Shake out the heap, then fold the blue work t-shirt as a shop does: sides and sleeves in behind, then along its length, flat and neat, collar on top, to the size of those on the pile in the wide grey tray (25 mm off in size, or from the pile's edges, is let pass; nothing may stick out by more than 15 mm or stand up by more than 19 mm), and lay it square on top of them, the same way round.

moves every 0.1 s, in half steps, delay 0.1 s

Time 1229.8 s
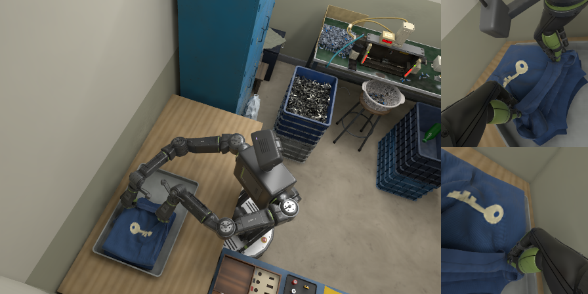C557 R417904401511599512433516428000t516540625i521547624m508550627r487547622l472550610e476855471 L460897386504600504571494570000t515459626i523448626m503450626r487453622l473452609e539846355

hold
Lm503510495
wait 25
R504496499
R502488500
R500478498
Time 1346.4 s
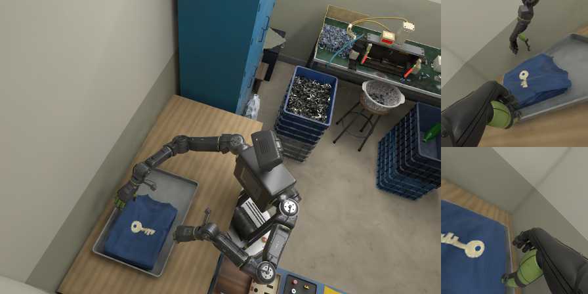C557 R412880392486597483438477425064t515506625i521585626m504585626r488580621l472583609e477860477 L486877356485599505598516486004t515463625i521444625m504443625r487443622l473441610e580845308

R462514491495500505500t500503500i500496500m500495500r500495500l500495500 L477516506499518508500
R461512489495500505500t500503500i500496500m500495500r500495500l500495500 L477516506499518508500
R462512491495500505500t500504500i500496500m500495500r500495500l500495500 L477516506500518510500
R462512491495500507500i500495500m500494500r500495500l500495500 L479516506502518510500
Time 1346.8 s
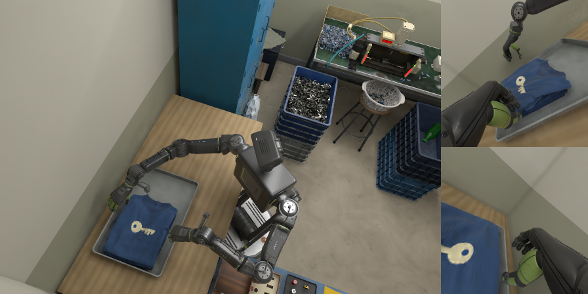C557 R403884389483596479439473426055t515509625i521580626m504579626r488574621l472576609e477861471 L480881357479598507594522473004t515463625i521444625m504443625r487443622l473441610e578849309

R464512490495500505500t500504500i500495500m500494500r500495500l500495500 L479516506501518508500
R474512490496500503500t500505500i500494500m500494500r500496500l500495500 L485516505e487508508
R486514490498500502500t500505500i500494500m500494500r500496500l500495500 L492518503500504502500e493508505
R494514491t500506500i500494500m500494500r500496500l500495500 L496518503e493510505
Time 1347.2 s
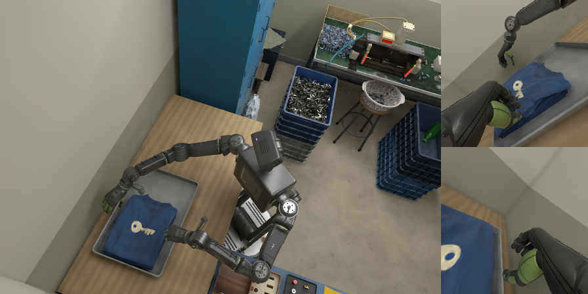C557 R396887387481595476440469426043t515515625i521573626m504572626r488569621l472570609e477860464 L476885358476597509590526465004t515463625i521444625m504443625r487443622l473441610e577851310

R497514492t500506500i500494500m500494500r500496500l500495500 L496520503e495512505
R495512493t500506500i501494500m500494500r500496500l500495500 L496518503e495510505
R492514491t500506500i501494500m500494500r500496500l500495500 L494518503e495510505
R492514491t500507500i500494500m500494500r500496500l500495500 L494520503
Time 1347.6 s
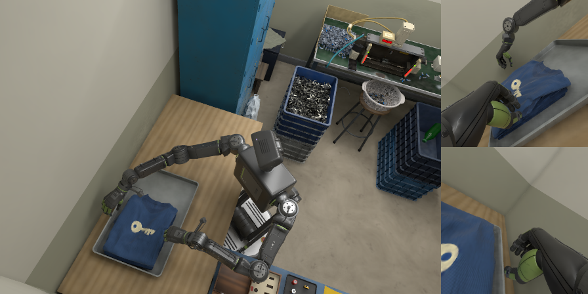C557 R394891385481595476440469426028t515522625i521566626m504564626r488564621l472564609e478860460 L474890359476597509590526465004t515463625i521444625m504443625r487443622l473441610e576853311

R495514493t500507500i500493500m500494500r500496500l501495500 L496520503
R494514491t500507500i500493500m500494500r500496500 L496518503
R494514491t500507500i500494500r500496500 L496518503
R495512493t500507499r500497500 L494520503
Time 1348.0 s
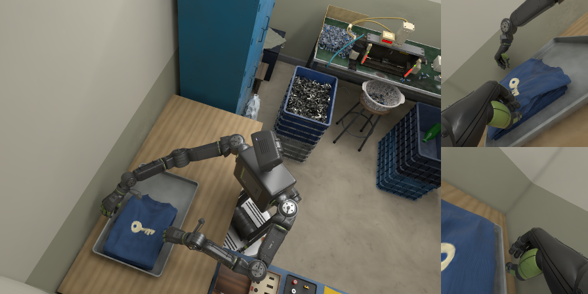C557 R392895383481595476440469426013t515530625i521558626m504557626r488559621l473559609e479858454 L473895359476597509590526465004t515463625i521444625m504443625r487443622l473441610e574856312

R497512492t500507499 L494518503
R499508496t500503499i500498499m500499499 L498510502
Rt500506498i500497498m500498498
Rt500502501i500501500m500500499
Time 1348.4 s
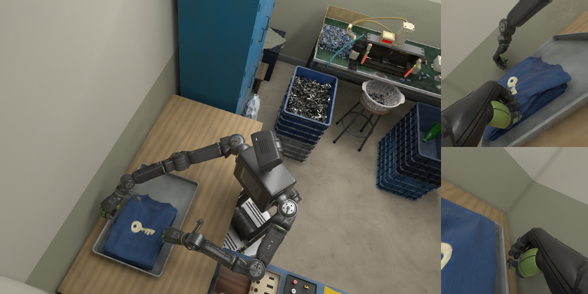C557 R391897382481595476440469426003t515536624i521554625m504555625r488557621l473559609e479856449 L472898359476597510590526465004t515463625i521444625m504443625r487443622l473441610e574857313

Rt500501501m500501501
Ri500502501
R506498501
hold
L504498497
hold
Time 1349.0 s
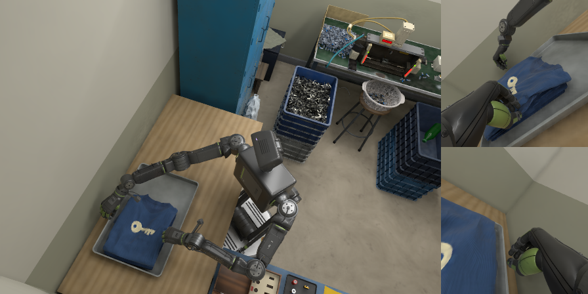C557 R391897382481595476440469426004t515537625i521556626m504556626r488557621l473559609e479856449 L472897359476597509590526465004t515463625i521444625m504443625r487443622l473441610e574857313

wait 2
L502498502
hold
Re498488500
hold
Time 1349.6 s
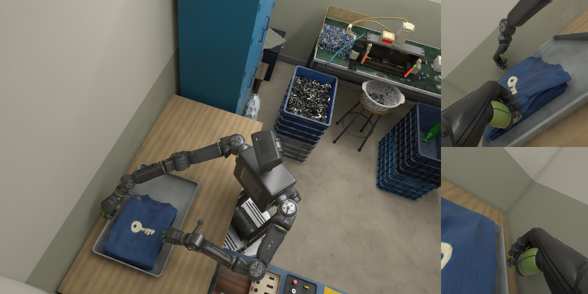C557 R391897381481595476440469426004t515537625i521556626m504556626r488557621l473559609e479856449 L472898359476597509590526465004t515463625i521444625m504443625r487443622l473441610e574857313

Re496486503
hold
hold
Re497488496
